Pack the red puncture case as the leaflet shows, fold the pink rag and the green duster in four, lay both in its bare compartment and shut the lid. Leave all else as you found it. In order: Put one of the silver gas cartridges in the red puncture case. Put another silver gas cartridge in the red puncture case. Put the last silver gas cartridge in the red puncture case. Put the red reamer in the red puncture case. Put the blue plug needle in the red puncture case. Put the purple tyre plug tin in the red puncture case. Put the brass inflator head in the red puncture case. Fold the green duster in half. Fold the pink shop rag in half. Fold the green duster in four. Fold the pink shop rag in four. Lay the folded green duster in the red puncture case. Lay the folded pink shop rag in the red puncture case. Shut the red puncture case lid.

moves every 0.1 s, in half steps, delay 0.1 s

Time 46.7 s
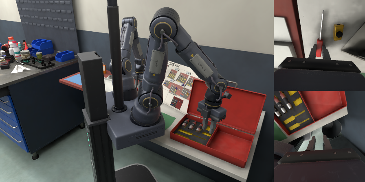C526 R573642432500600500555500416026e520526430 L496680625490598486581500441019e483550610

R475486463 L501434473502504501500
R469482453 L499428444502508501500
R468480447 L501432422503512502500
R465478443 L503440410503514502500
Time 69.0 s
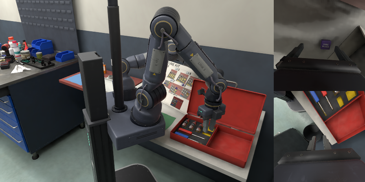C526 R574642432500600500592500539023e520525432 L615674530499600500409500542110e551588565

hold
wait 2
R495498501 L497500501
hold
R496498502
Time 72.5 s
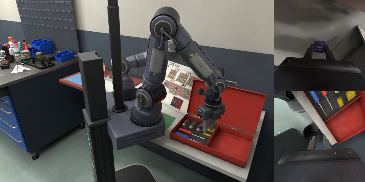C526 R574642433500600500592500539023e520525432 L616667530500600500408500540039e550586565

L495394504499468502500
L495392501498460503500
L492390498498452503500
L488392493498446503500
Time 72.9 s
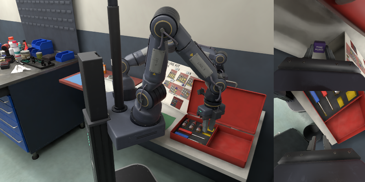C526 R574642433500600500592500539023e520525432 L615644530498600499401499514039e547575565

L481396489497440505500
L475406483497436505500
L470414476496434502500
L467430470497436501500e476462498
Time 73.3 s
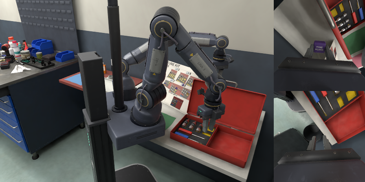C526 R574642433500600500592500539023e520525432 L611620526497600495407495462039e541561561

L463440465496434502500
L461454459495434501500
L461466455496436500500
L466482455497438501500
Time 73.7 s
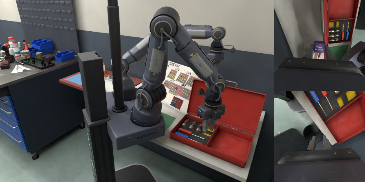C526 R574642433500600500592500539023e520525432 L604611519499600491432493427039e536555561

L471496454497440501500
L474512453496440500500
L478522450497438498500
L481536448497434498500
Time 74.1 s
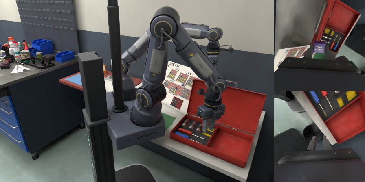C526 R574642433500600500592500539023e520525432 L598611508504599490472491404039e531548558

L484548447497434498500
L489560450498436496500
L495570451496434495500
L500582456496434495500e513514452
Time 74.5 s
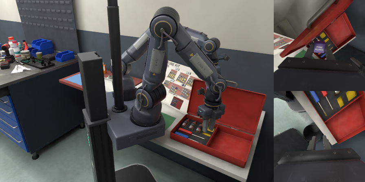C526 R574642433500600500592500539023e520525432 L596623496511599492521490403039e530546550

L501588462499436495500e518522448
L505594466499438495500e519528439
L505600471499444495500e519534435
L506600481499454495500
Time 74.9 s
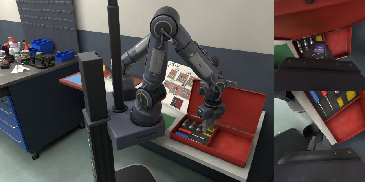C526 R574642433500600500592500539023e520525432 L597647487517598498567487427039e534553534

L505596487499464495500
L502582492499478497500
L499562497499488497500
L498530499
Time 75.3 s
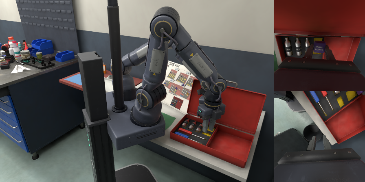C526 R574642433500600500592500539023e520525432 L599664485519598501579485440039e538560526

L497508501500500500500
hold
hold
L500520500
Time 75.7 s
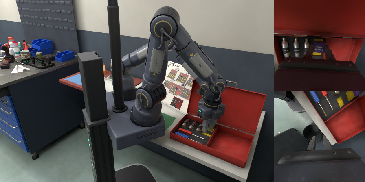C526 R574642433500600500592500539023e520525432 L599667485520598501579485441039e539562525

L501542498
L501546498
L498536499
L493520501
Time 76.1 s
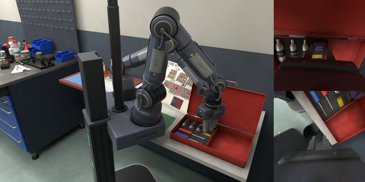C526 R574642433500600500592500539023e520525432 L599675484520598501579485441039e541567523

L489506499497502501500
L491500500494500503500
L496502502491500508500
L496504502487500511500
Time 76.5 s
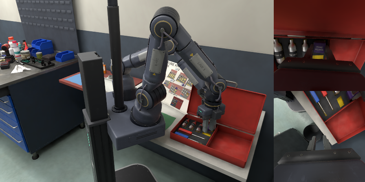C526 R574642433500600500592500539023e520525432 L598677484518598498579484441039e542568524

L496506502488500509500
L498504503
hold
L498500503499500502500
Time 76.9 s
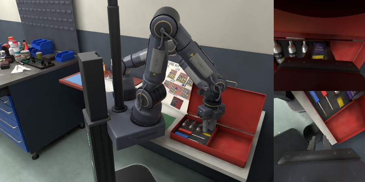C526 R574642433500600500592500539023e520525432 L599678484513599491580484442039e545571530

hold
hold
hold
L496500502501500498510
L496500502501500498505
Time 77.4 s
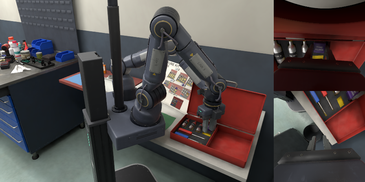C526 R574642433500600500592500539023e520525432 L599678484512599490580484442039e545571530

hold
hold
L500486500500500500500
L500464500
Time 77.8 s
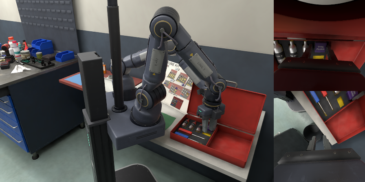C526 R574642433500600500592500539023e520525432 L598678485513599491580484442049e545571530

L490450506
L471450518e481454526
L448458535498498499500
L430466550498496499500
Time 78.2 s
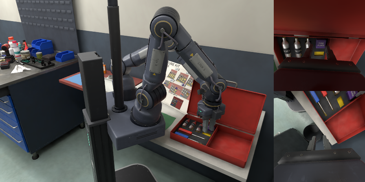C526 R574642433500600500592500539023e520525432 L596670487513599491580484442044e542564533

L419472562499496497500
L416476567501496498500
L419480569500496500500
L423482571
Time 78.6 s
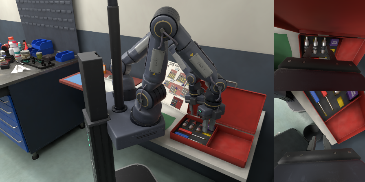C526 R574642433500600500592500539023e520525432 L579663499515598491581483445044e532548541

L426484577500496500500
L427486580498496499500e451462553
L430488582e451470557
L433490586500498500500e449472556
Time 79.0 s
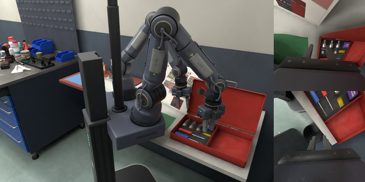C526 R574642433500600500592500539023e520525432 L561660518516598490583481447044e517536555

L438492584500496500500e449476554
L436492588500496500500e445478556
L438492589e442482557
L441492588500498500500e439486559
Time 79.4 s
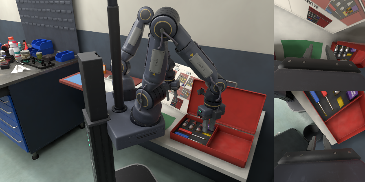C526 R574642433500600500592500539023e520526432 L549658535516598490584481449044e509533564

L441494588500496500500e434492559
L441494591501496498500e427494560
L442494589501498498500e424498553
L442494589500498500500
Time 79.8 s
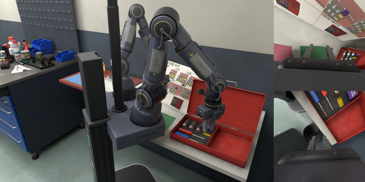C526 R574642433500600500592500539023e520525431 L535656557518598490585479451044e489530581

L442496589500496500500
L444498590
L446498591500498500500
L447498594500496500500
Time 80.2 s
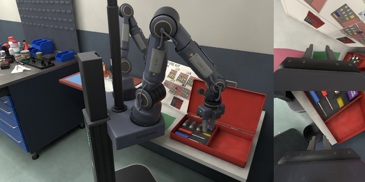C526 R574642433500600500592500539023e520525431 L524656574518598490585479453044e476530586

L449502593
L453504595501498498500
L460508599501498498500
L466512600500496500500
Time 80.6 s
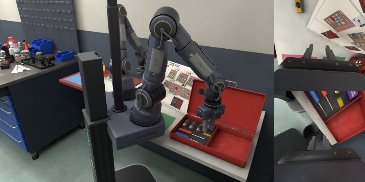C526 R574642433500600500592500539023e520525431 L514656595520598490586478455044e466531587

L477520602500496500500
L491526601501498498500
L503536596501498498500
L515548587501496498500
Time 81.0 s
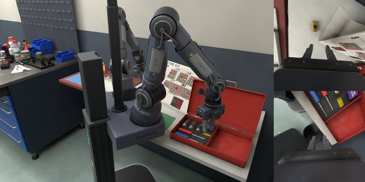C526 R574642433500600500592500539023e520525431 L509661618521597490587477457044e466537597

L520554566501496498500
L518552538
L513538514
hold
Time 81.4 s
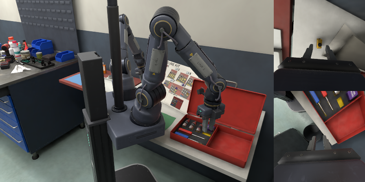C526 R574642433500600500592500539023e520525431 L513672632522597490588476459044e470548610

L501500498
hold
hold
hold
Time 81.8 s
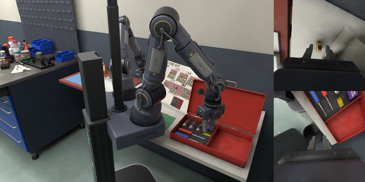C526 R574642433500600500592500539023e520525431 L514674633522597490588476459044e471550611

hold
hold
L499498497
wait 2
L498498499
L498500499
L500514496500498500500
L503530495
L506534494
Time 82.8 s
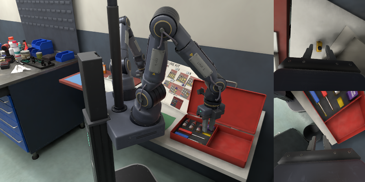C526 R574642433500600500592500539023e520525431 L514676632522597490588476460044e472551612

L505530496
L502516497
hold
hold
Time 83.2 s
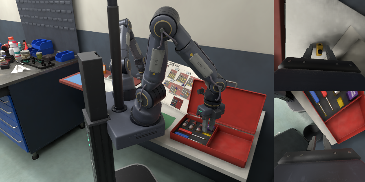C526 R574642433500600500592500539023e520525432 L515682632522597490588476460044e474555615

L498498499500500500460
L499500497500500500460
L499500497500500500460
hold
L498500499500500500460
hold
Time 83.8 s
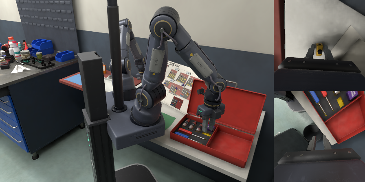C526 R574642433500600500592500539023e520525431 L515682631522597490588476460024e474555615

hold
hold
hold
hold
R498480499 L496478500
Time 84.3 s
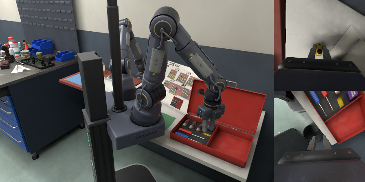C526 R574642433500600500592500539023e520525431 L515682632522597490588476460022e474555615

R498460499500502500500 L488452498500502500500
R498438499 L479436476502510501500
R497426498e452488548 L476432449502520504500
R498418496500502500500 L479440428506526506500
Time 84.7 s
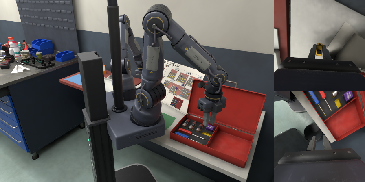C526 R574632433501600500592499538023e514524437 L512671628521597490586477455021e471548609

R499414497 L486448411508532507500
R498416499502502501500 L496460401508534507500
R498424499 L506470400506532506500
R499440497500502500500 L518478400506532506500
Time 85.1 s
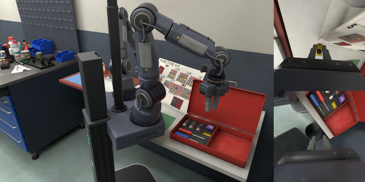C526 R573613433500600500593499537023e504522446 L510661609514599492574484435021e469536595

R499454497e488500516 L528482399507532504500
R498476499 L536486401505530503500
L541490404505528503500e531496490
L545494406505528503500
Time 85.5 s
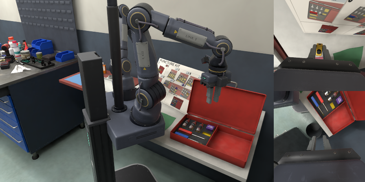C526 R573605433501600500593499536023e500522449 L518657585508600495555491417021e474531587

L548496408504528500500
L552498408504526500500
L553500406504526500500
L553500411504526500500
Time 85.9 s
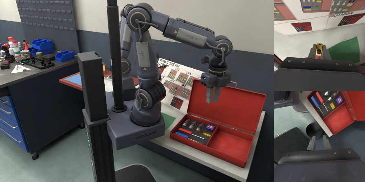C526 R573605433501600500593500536023e500522449 L528657567506600497539495408021e485531585

L554500409504526500500
L554502409504526500500
L553502411503526499500
L554502413504526498500e569520459
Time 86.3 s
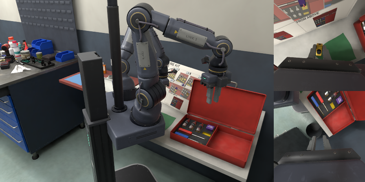C526 R573605433500600500593500536023e500522449 L540658547506600500520499402021e502534577

L555502412505526499500e568524454
L556504410505526499500e564526449
L555504412504526498500
L555504412504528498500
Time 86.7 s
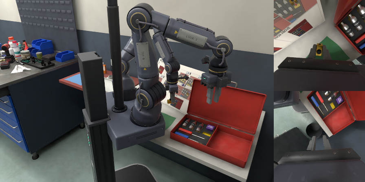C526 R574605433500600500593500536023e500522449 L552659527507600503500503400021e517539567

L555504412506528497500
L557506413506526497500
L557506415505526496500
L560506415505528496500
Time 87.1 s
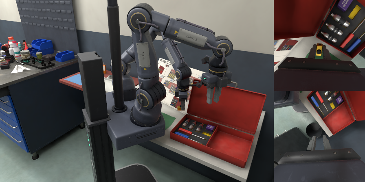C526 R574605433500600500593500536023e500522449 L565660508509599506479508402021e529546554

L559508416506528494500e540546442
L559508416506526494500
L561510417506526494500
L563512418504526493500
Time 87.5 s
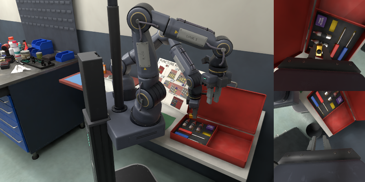C526 R574605433500600500593500536023e500522449 L579662489513599508460513409021e538556540

L560514424505526491500
L551516435504522493500
L535516455503514495500
L516510479
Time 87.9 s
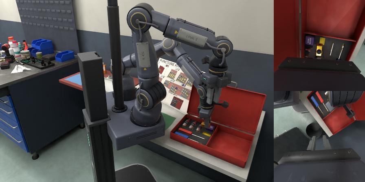C526 R574605432500600500593500536023e500522449 L592667472519598509445518419021e543571524

L505502496499502497500
hold
L498498503500500500500
L497498501
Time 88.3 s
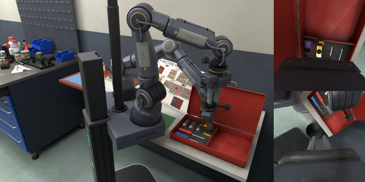C526 R573605433500600500593500536023e500522449 L593667472520598509444519419021e543571523

hold
L497500501
L497520501
L496538500
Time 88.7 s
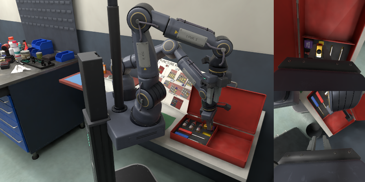C526 R573605433500600500593500536023e500522449 L593669471520598509444519419021e543572523

L496542500
L496534500
L493520501
L489506499499500502500
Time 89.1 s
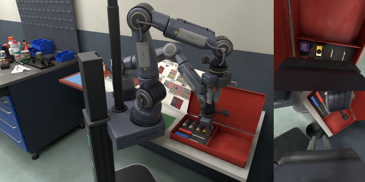C526 R574605433500600500593500536023e500522449 L592677471520597509444519419021e544576521

L491500500496500511500e512518519
L494504499490502522500
L497506498487502527500
L497506498487500527500
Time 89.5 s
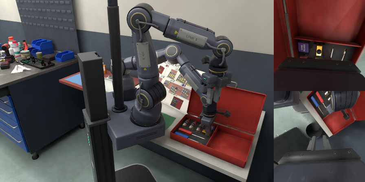C526 R574605433500600500593500536023e500522449 L592678472507600504442507419021e548582526

L499504497491500516500
L499504497
hold
L498500499500500500500
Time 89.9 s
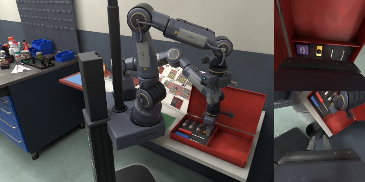C526 R573605433500600500593500536023e500522449 L593679472500600500442500419021e549586527

hold
hold
L498498499500500500510
L498498499500500500505
hold
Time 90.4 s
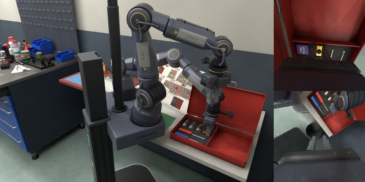C526 R573605433500600500593500536023e500522449 L593679472500600501442500419021e549586527

hold
L497494501
L497472501
L497448501498500499508
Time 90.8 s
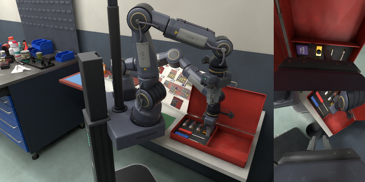C526 R574605432500600500593500536023e500522449 L593679471500600501442500419026e549586527

L497436501
L497442501
L497464501
hold
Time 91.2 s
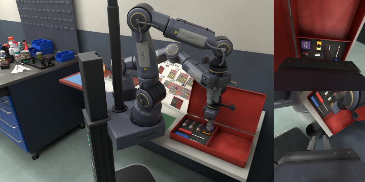C526 R573605433500600500593500536023e500522449 L593667471500600500442500419033e548579529

hold
hold
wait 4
L496498502
hold
